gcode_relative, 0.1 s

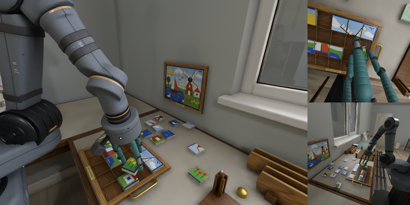R 437 -75 67, 26 10 -96, 77 -63 14, 61. Base. Camera 218 -410 431, 63 68 -37, 73 -68 -1

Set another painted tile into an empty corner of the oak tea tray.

G91 G1 X-14.6 Y-2.9 Z-1.1 A0.2 B-0.2 C-5.1 S56.3
